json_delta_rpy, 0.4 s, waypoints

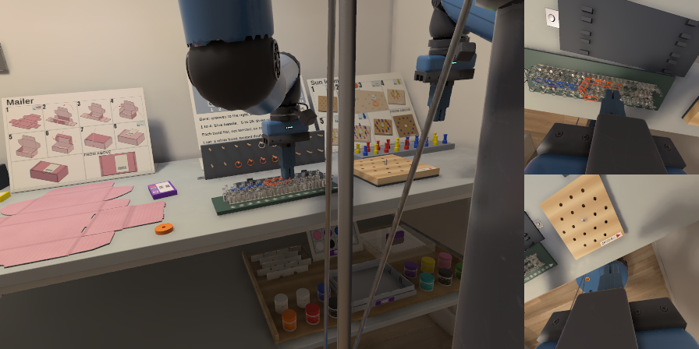R 435 -187 163, 14 0 -99, 0 -100 0, 2. L 429 144 57, 0 0 -100, 31 -95 0, 1. Base. Camera -223 172 250, 96 5 -28, 2 -100 -8

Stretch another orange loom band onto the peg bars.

{"right": {"position": {"x": 0.1, "y": -0.1, "z": 0.5}, "rotation": {"roll": 0.3, "pitch": 0.6, "yaw": -0.1}, "grip": 0.06}, "left": {"position": {"x": -5.5, "y": -3.2, "z": -0.3}, "rotation": {"roll": 0.0, "pitch": 0.0, "yaw": -11.4}, "grip": 0.06}, "base": {"forward": -0.2, "left": -0.1, "turn_left": 0.0}}
